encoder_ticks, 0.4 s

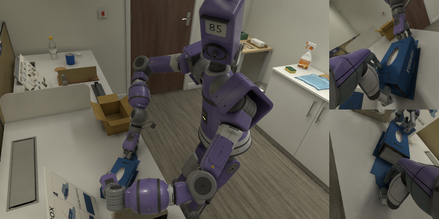R joints 82 43 -114 111 33 -38 48, 367 -78 835, -7 -8 -99, 67 74 -11, 6, tips 17 31 107, 18 60 107, 6 43 75, -10 40 66. L joints 53 33 -39 64 99 -70 -81, 502 145 887, 3 -27 -96, -13 95 -28, 33, tips 16 -13 109, 15 -80 109, 6 -43 74, -10 -40 66. Torso joints 513. Base. Camera 539 805 1769, -28 -77 -57, -95 29 8
2985,2542,755,3310,2426,1621,2592,6,17,31,107,18,60,107,6,43,75,-10,40,66,2648,2423,1601,2773,3177,1248,1128,33,16,-13,109,15,-80,109,6,-43,74,-10,-40,66,513,0,0,2048

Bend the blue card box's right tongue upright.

2962,2549,777,3309,2382,1638,2611,0,18,35,104,17,61,108,6,44,74,-10,40,66,2649,2419,1596,2766,3170,1249,1126,33,16,-13,109,15,-80,112,6,-43,75,-10,-41,66,513,0,0,2048
